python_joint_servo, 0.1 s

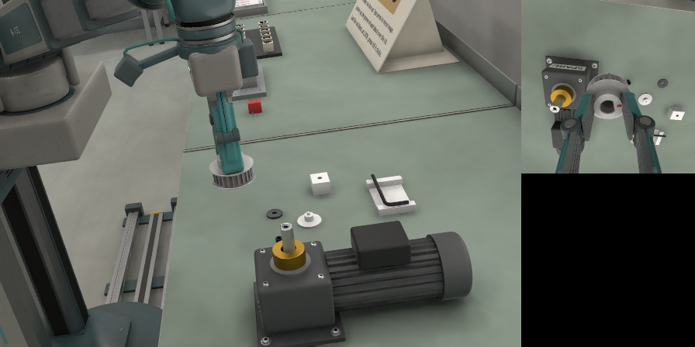R joints 51 105 114 114 0 -105 -61, 465 -519 189, 0 0 -100, -17 99 0, 31. Torso joints 599. Camera 520 -1158 503, -3 88 -48, 99 -4 -13
arm.servo_j([0.897, 1.832, 0.114, 0.114, 0.002, -1.831, -1.063])
arm.gripper.move(0.031)
torso.move(0.599)

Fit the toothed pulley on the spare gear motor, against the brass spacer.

arm.servo_j([0.900, 1.825, 0.129, 0.129, 0.003, -1.824, -1.467])
arm.gripper.move(0.000)
